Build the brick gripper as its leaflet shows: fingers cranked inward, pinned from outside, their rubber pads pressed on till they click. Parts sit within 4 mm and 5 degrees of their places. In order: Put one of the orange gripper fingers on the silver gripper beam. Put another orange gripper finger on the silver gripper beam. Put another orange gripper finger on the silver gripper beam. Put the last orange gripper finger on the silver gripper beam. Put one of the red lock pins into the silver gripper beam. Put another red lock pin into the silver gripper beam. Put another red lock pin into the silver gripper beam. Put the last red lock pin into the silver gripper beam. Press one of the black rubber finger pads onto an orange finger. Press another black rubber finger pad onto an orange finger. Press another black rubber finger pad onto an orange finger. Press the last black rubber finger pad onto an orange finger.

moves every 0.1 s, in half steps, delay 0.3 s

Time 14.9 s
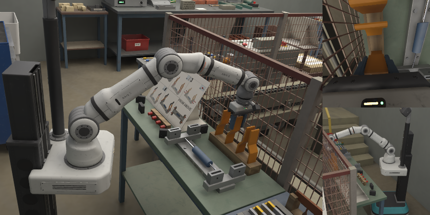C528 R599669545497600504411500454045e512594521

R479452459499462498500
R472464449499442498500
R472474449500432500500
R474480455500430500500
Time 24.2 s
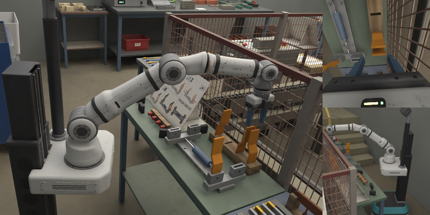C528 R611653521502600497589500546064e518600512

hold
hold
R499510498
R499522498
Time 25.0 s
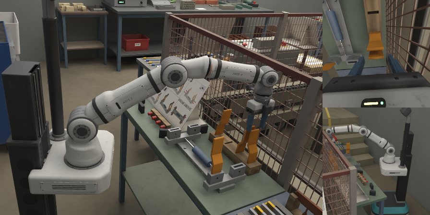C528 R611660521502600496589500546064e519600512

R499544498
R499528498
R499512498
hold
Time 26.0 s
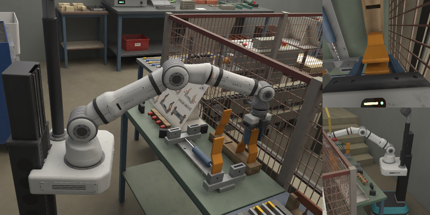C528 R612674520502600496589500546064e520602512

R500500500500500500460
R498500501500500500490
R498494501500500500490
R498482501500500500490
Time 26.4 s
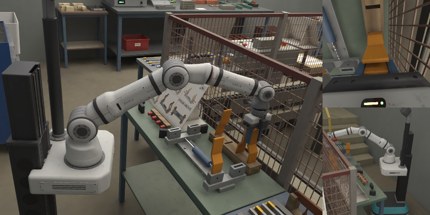C528 R612673520502600496589500546045e520602512

R498464501
R499444503
R496440497
R495438485
R492440460
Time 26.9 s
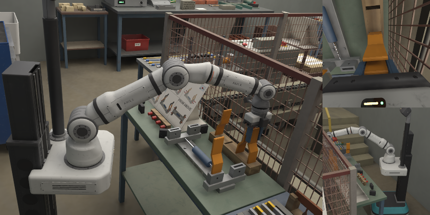C528 R612669520501600496589501546045e519601512

R488440431502500499500
R476442421
R464444427
R443448445500500500500
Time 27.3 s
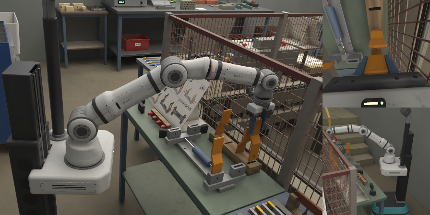C528 R610657515501600496589500546045e517597508

R426454464
R422470475
R433490478
R457510483
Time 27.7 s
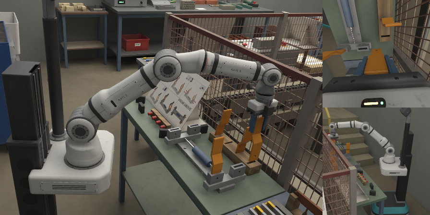C528 R599646500502600498589500546045e506584502

R480520490
R495516498
R498506501
hold
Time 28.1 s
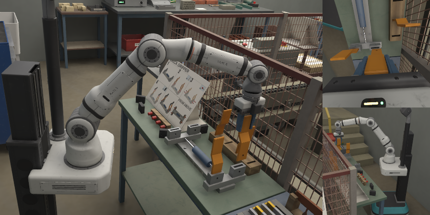C528 R589647496502600498589500546045e497577501

hold
hold
hold
hold
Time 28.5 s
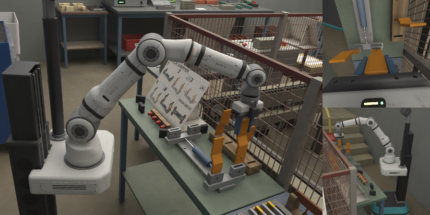C528 R589649496501600497589500546045e497577501

R499500498
R499506498
R497508499
R497506499
R497506499
R497508499
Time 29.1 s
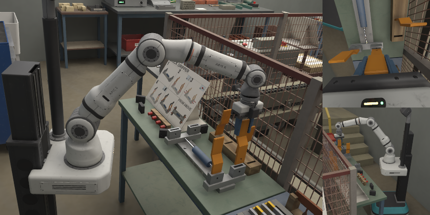C528 R589650496501600497589500546045e497577501

R500508500
R500506500
R499506498
R497506499
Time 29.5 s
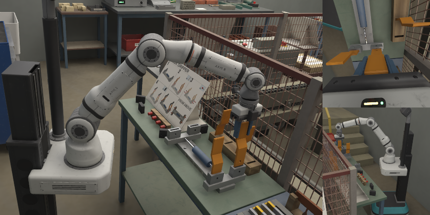C528 R589653496501600497589500546045e497577500

R498506501
R498508501
R498508501
R499508498
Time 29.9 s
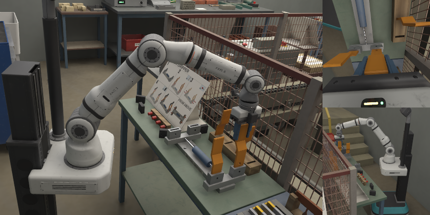C528 R589655496502600497589500546045e498577500

R499506498
R500506500
R498508501
R498508501
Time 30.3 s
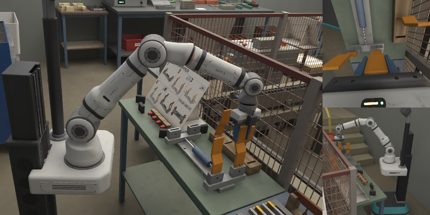C528 R589658496501600497589500546045e498578500

R497508499
R499506498
R499508498
R498508501
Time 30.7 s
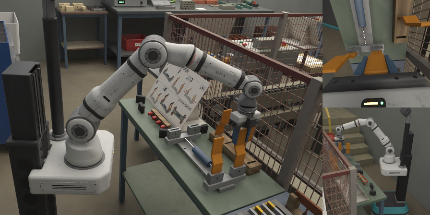C528 R589660496502600497589500546045e499578500

R498508501
R498506501
R499506498
R499508498
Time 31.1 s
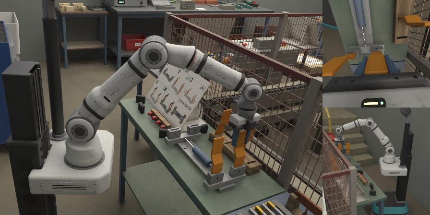C528 R589663496502600497589500546045e499579500

R500496500
hold
hold
hold
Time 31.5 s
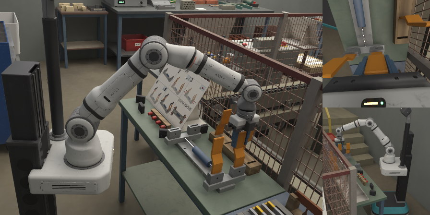C528 R589663496502600497589500546045e500579500

hold
hold
R497500499500500500519
hold
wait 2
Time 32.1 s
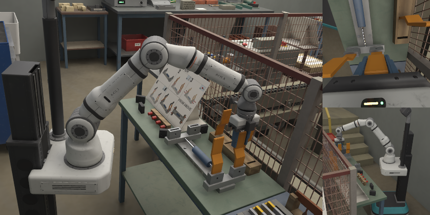C528 R589663496502600497589500546045e500579500

hold
hold
hold
R498494505
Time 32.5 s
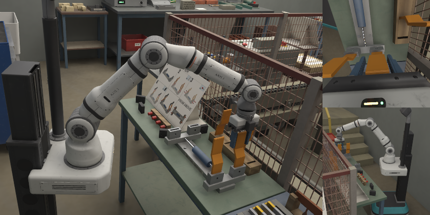C528 R589663496502600497589500546064e500579500

R493484514
R487472524
R482462533
R481452544
R481444555
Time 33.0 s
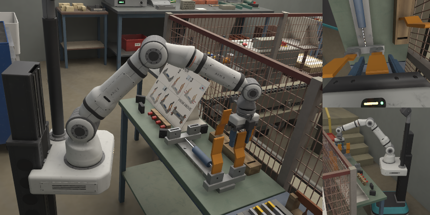C528 R588661498501600497589500546064e498577501

R494446562504502503500
R510456564506502504500
R537478560509500505500
R558496554509500505500
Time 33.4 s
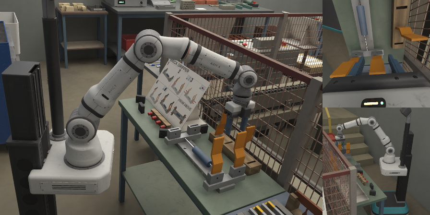C528 R584650508501600497589500546064e493574506

R580512544506500504500
R590522537
R578530530
R555534523
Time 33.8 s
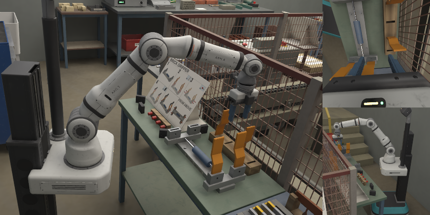C528 R593646520498600503589500546064e505584510

R528532513
R511528506
R503516501
hold
